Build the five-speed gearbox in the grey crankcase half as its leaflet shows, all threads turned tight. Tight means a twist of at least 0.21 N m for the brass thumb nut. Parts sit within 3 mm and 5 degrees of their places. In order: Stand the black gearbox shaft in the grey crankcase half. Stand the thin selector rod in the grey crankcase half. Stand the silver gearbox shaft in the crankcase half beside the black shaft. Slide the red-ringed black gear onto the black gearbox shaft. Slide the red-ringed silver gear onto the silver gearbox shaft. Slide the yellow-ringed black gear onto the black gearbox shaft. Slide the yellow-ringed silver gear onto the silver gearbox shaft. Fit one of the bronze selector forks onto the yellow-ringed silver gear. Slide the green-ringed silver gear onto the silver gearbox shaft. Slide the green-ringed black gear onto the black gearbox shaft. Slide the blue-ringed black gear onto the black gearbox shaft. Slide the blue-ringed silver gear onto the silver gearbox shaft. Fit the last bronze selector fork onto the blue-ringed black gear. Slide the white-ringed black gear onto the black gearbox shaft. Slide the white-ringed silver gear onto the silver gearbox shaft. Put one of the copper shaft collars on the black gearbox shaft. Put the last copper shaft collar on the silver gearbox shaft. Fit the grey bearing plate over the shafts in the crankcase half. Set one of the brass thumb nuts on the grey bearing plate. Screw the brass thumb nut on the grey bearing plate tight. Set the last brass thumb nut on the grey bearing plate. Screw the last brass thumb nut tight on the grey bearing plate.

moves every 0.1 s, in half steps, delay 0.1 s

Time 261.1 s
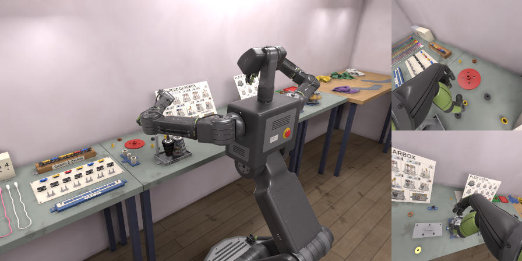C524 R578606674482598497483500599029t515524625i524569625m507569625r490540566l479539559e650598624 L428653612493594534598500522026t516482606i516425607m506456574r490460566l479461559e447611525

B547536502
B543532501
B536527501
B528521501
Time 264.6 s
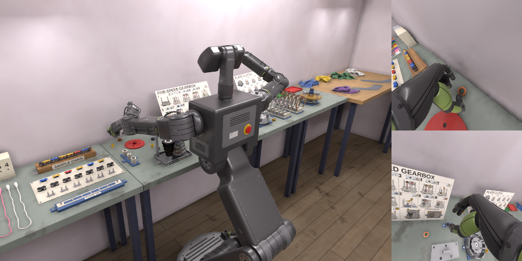C524 R542607683483598497483500599029t515524625i524569625m507569625r490540566l479539559e616598632 L381678633492594533597500523026t516482606i516425607m506456574r490460566l479461559e424622547

hold
L500508502
L502520506
L502530506e519510517
L500532502e517510515
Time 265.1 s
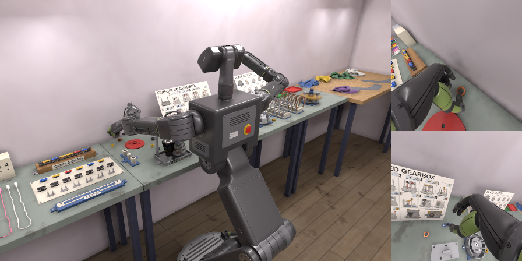C524 R542607683483598497483500599029t515524625i524569625m507569625r490540566l479539559e616598632 L381680633492594533597500523026t516482606i516425607m506456574r490460566l479461559e425623548

L500530498e513510511
L502524498
L500512496
hold
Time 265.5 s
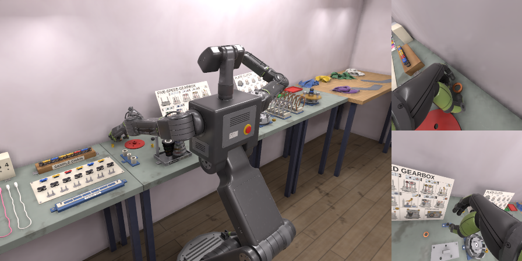C524 R542607683483598497483500599029t515524625i524569625m507569625r490540566l479539559e616598632 L381687634492594533597500523026t516482606i516425607m506456574r490460566l479461559e428625550

hold
L502498498
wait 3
L502498498t500499500i500501500
L504498500t500496499i500504499m500500499r500500499l500500499
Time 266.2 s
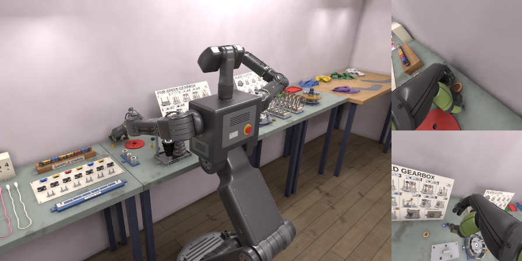C524 R542607683483598497483500599029t515524625i524569625m507569625r490540566l479539559e616598632 L381688634492594533597500523026t516482606i516425607m506456574r490460566l479461559e428626550

L502500498t500499500i500501500m499500500r500500501l500501500
L500502498t500495499i500504499m500500498r500500499l500500499
L500506496t500501500i500500501m500500501r500500501l500500501
L502506498t500497499i500504499m500500499r500500498l500500499
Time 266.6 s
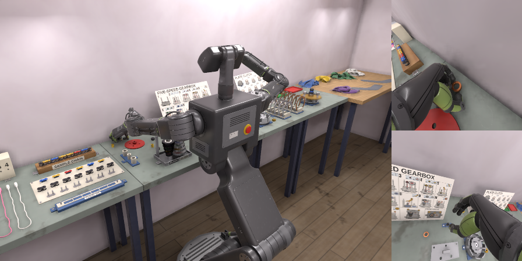C524 R542607683483598497483500599029t515524625i524569625m507569625r490540566l479539559e616598632 L382688635492594533597500522021t516478606i517428607m506456573r490460566l479461559e429626551

L500504496t500501500i500501500m500500501r500500501l500500501
Lt500497500i501504499m500500498r500500498l501500499
Lt500500501i500499501m500500501r500500501l501500501
Lt500497501i500504501
Lt500497501l500500501
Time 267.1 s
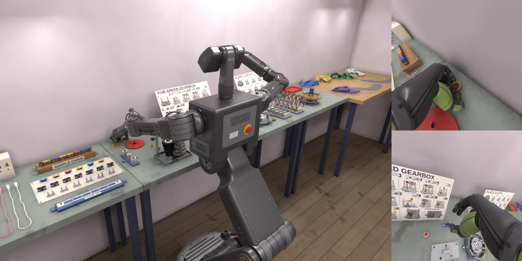C524 R542607683482598497483500599029t515524625i524569625m507569625r490540566l479539559e615598632 L382689635492594533597500522018t517477605i517431606m506456573r490460565l479461559e429626551

Lt500496501i500504501
Lt500496501i500504501
Li500505501
Lt499500500i500501499
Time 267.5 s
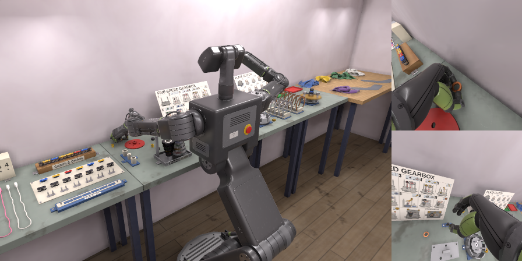C524 R542607683483598497483500599029t515524625i524569625m507569625r490540566l479539559e615598632 L382689635492594533597500522014t517474606i517434608m506457574r490460566l479461560e429626551

Lt500497499i501504498m500500498r500500498l500500498
Lt500493497i501507496m500500497r500500497
Lt500492497i501508496m500500497l501500497
Lt501491497i502510496m500500497r500500497l501499497
Lm500500497r500500497
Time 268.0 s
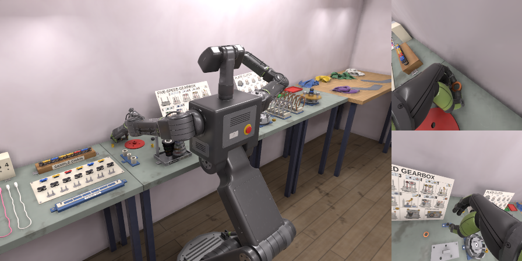C524 R542607683483598497483500599029t515524625i524569625m507569625r490540566l479539559e615598632 L382689635492594533597500522013t517473606i517434607m506456571r490460564l479461558e429626551

Lm500500497l501500498
L498498496t500492497m500500497r500500497l500500498
L498488496
L498474496m500500497r500499497l500500498
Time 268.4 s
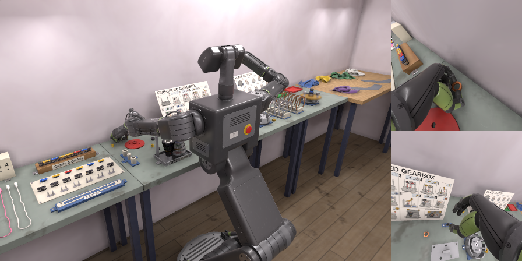C524 R542607683483598497483500599029t515524625i524569625m507569625r490540566l479539559e615598632 L382689635492594533597500522012t518473606i518434608m506456568r490460561l479460555e429626551

L500462496t500495498i501508497m500500497l500499498
L502468496t499497499i500505498r500499498l500499498
L502482496m500499498
Lr499499499l500499499
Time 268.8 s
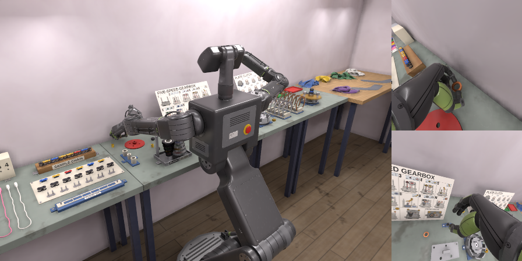C524 R542607683483598497483500599029t515524625i524569625m507569625r490540566l479539559e616598632 L382683634492594533597500523012t518473607i518435608m506456564r490459558l479459552e427624549

L500498498
hold
hold
hold
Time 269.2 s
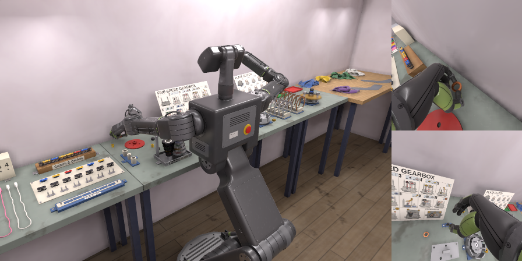C524 R542607683483598497483500599029t515524625i524569625m507569625r490540566l479539559e616598632 L382683634492594533597500523013t517473607i517434608m506455563r490458557l478458552e427624549

L506476492
L513454485500502500500
L523432477t500497498i501506498r500499500
L533420469500502500500
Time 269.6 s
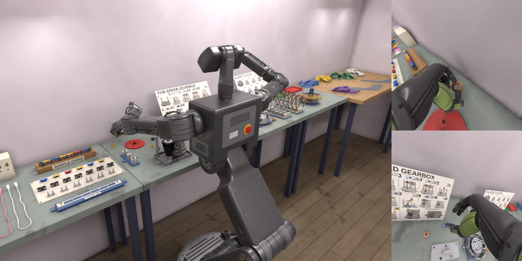C524 R542607683483598497483500599029t515524625i524569625m507569625r490540566l479539559e616598632 L384677633492594533598501522013t517473607i517434608m506455563r490458557l478458551e424622547

L538412462e464456458
L542410460500502498500t500496498i501507497r500499499
L544410458t500495498i501508497
L546412458500502500500t500494497i501509496
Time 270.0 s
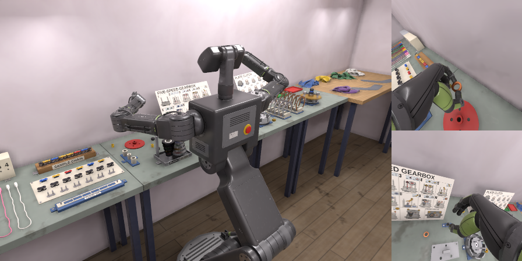C524 R542607683483598497483500599029t515524625i524569625m507569625r490540566l479539559e616598632 L392658625493594534598500521013t517473606i517434608m506455563r490457556l478458551e416614538

L546418458498504500500t501493497i502510496
L542424460t501492496i502510495
L535446466500502498500
L527468475500502500500e493480488
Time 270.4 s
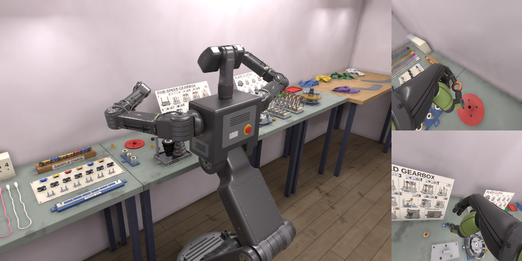C524 R542607683483598497483500599029t515524625i524569625m507569625r490540566l479539559e616598632 L400643618493594533598501519013t518473606i518435608m506455563r490457556l478458551e412607532

L515486485e498488494
L506494494t499495498i501508497m500499499
Lt499497498i501505498
hold
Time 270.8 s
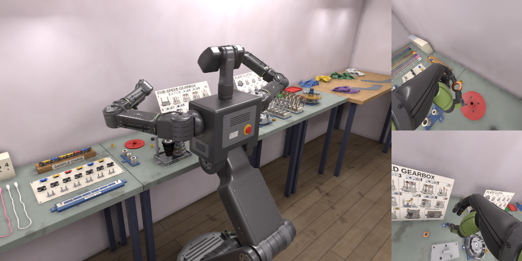C524 R542607683483598497483500599029t515524625i524569625m507569625r490540566l479539559e615598632 L404639615493594533598501518013t518473606i517435608m506455563r490457556l478458551e411605530

Lm500501501
B494498500
B482494500
B469490500
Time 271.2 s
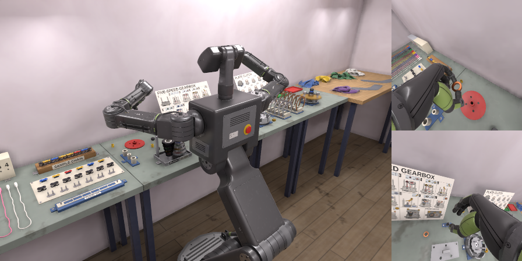C524 R542607682483598497483500599029t515524625i524569625m507569625r490540566l479539559e616598632 L405640614493594533598501518013t517472606i518434608m506455563r490457556l478458551e412605529

B458486499
B449483499
L504496496500500500500 B442481499
B440481500
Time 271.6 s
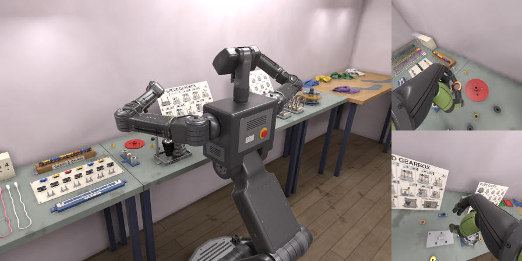C524 R558606672483598497483500599029t515524625i524569625m507569625r490540566l479539559e632598622 L420639605493594533598501518013t517472606i518434608m506456563r490457556l478458551e427605520

B440481500
B444481499
B449483499
B458486499
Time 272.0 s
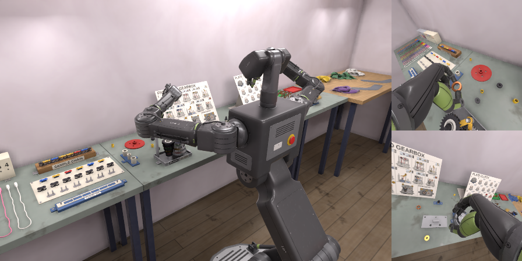C524 R584606656482598497483500599029t515524625i524569625m507569625r490540566l479539559e654598608 L446639589493594533598501518013t517472606i518434608m506456563r490457556l478458551e450605506

B468490500
B480493500
hold
hold
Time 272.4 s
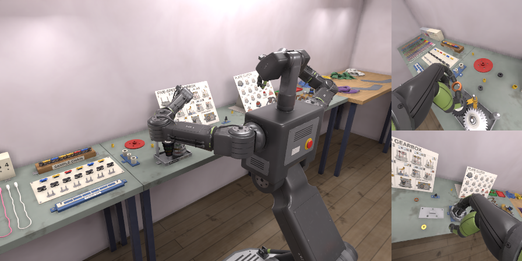C524 R595606649482598497483500599029t515524625i524569625m507569625r490540566l479539559e667598599 L457639582493594533598501517013t517472606i518434608m506456563r490457556l478458551e463605497

L494502504
hold
hold
hold
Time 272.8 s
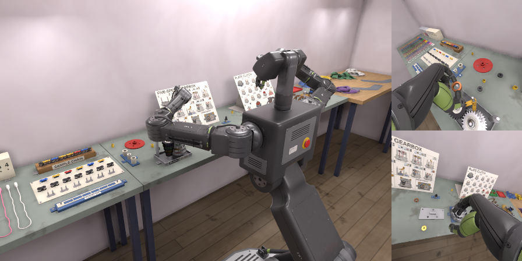C524 R593607651483598497483500599029t515524625i524569625m507569625r490540566l479539559e667598599 L455640583494594533598501517013t517472606i518434608m506456563r490457556l478458551e463605498

hold
hold
hold
hold
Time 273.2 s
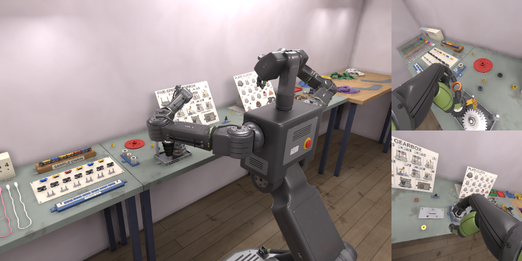C524 R594607650482598497483500599029t515524625i524569625m507569625r490540566l479539559e667598599 L456639582493594533598501517013t517472606i518434608m506456563r490457556l478458551e463605498

L510490490
L519486479500502500500
L527504471
L529530469
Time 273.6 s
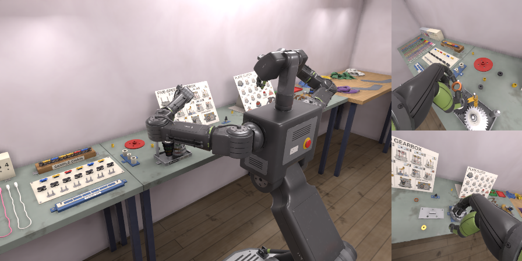C524 R594607650483598497483500599029t515524625i524569625m507569625r490540566l479539559e667598599 L459638580494594533599501517013t517472606i518434608m506456563r490457556l478458551e462604497

L523542475500502500500
L513538485
L504522492
hold
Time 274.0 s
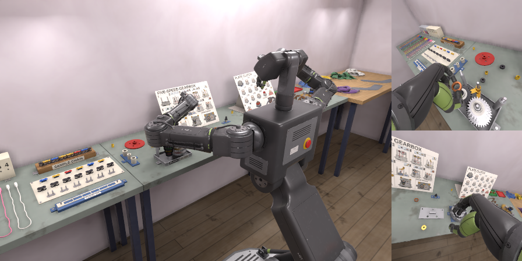C524 R594607650483598497483500599029t515524625i524569625m507569625r490540566l479539559e667598599 L463646576494594533599501516013t517472606i518434608m506456564r490457556l478458551e461609494

hold
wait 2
L502510500
L506520502
L504524502
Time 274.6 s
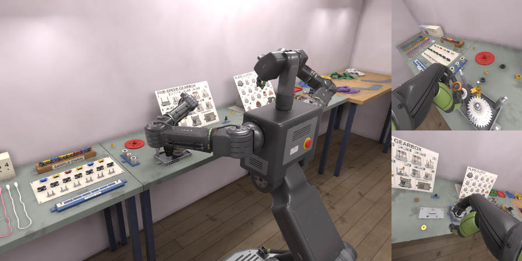C524 R594607650483598497483500599029t515524625i524569625m507569625r490540566l479539559e667598599 L463647576494594533599501516013t517472606i518434608m506456564r490457556l478458551e461610494

L500518500
L500518496e500500500
L500518496e500500500
L500516496e500508498
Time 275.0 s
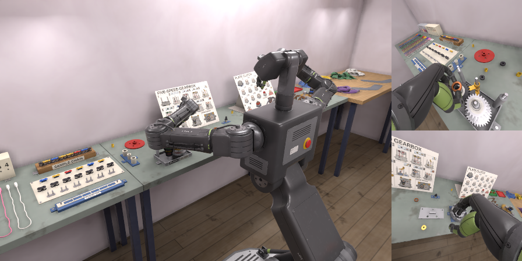C524 R594607650483598497483500599029t515524625i524569625m507569625r490540566l479539559e667598599 L464652577494594533599501516013t517472606i518434608m506456564r490457556l478458551e462612494

L500516496
L500516498
L500516498
Lt500497499i500506498
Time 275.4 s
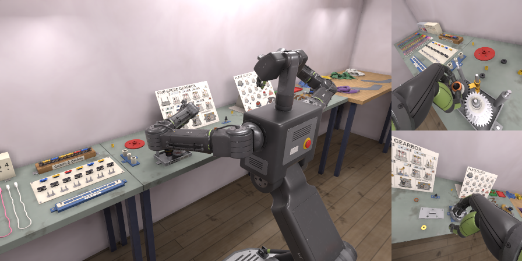C524 R594607650483598497483500599029t515524625i524569625m507569625r490540566l479539559e667598599 L464656577494594533599501516013t517472606i518434608m506456564r490457556l478458551e462614494

Lt501496499i501507498
L500504498t501495498i501508497m500499499
Lt500498499i501506498
hold
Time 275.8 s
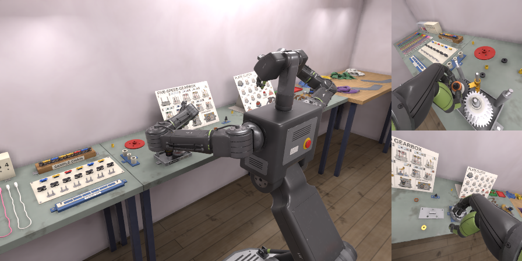C524 R594607650483598497483500599029t515524625i524569625m507569625r490540566l479539559e667598599 L464658577494594533599501516013t518472606i518434608m506455563r490457556l478458551e462614494

Lm500500501
hold
hold
Lt500499500i501503499
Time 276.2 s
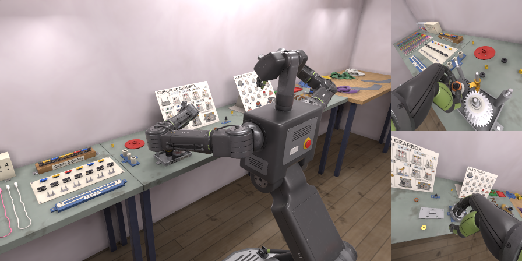C524 R594607650483598497483500599029t515524625i524569625m507569625r490540566l479539559e667598599 L464658577494594533599501516013t518472606i517434608m506455563r490457556l478458551e462615494

Lt500500499i500501500m500500499
Lt500502500i500498500
Lt499505501i499496500
Lt499508502i499492499m500501503r500501502l500501501
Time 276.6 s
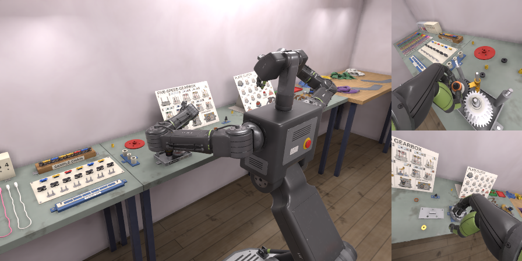C524 R594607650483598497483500599029t515524625i524569625m507569625r490540566l479539559e667598599 L464658577494594533599501516014t518473606i517433609m506455563r490457556l478458551e462614494

Lt499506500m500501507r500500504l500502504
Li500496499m500502507r500501504l500501503
Lt500500499m500501507r500502507l501501505
Li500501500m500500505l501501504
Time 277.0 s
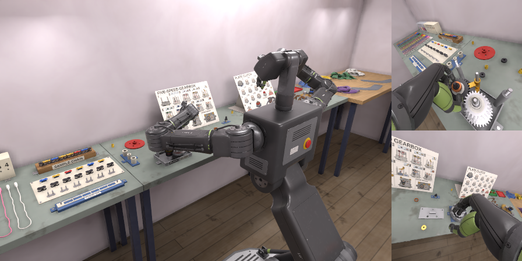C524 R594607650483598497483500599029t515524625i524569625m507569625r490540566l479539559e667598599 L464658577494594533599501516024t517480607i516426608m506456567r490458559l478460554e462614494

Ll501501504
Lr500500502
Lm500500501
Lr500500501l500500501
Rt500499500i500502501m500499500
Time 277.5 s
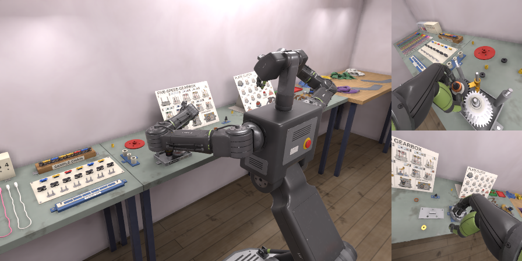C524 R594607650483598497483500599029t515524625i524569625m507569625r490540566l479539559e667598599 L464658577494594533599501516023t517480607i516427608m506456574r490460566l479461559e462614494

Rt500492501i499511502m499492496
Rt500479502i496524502m498478478
Rt500469499i494530498m499477461
Rt501471497i495525496m499485460
Rm500494474
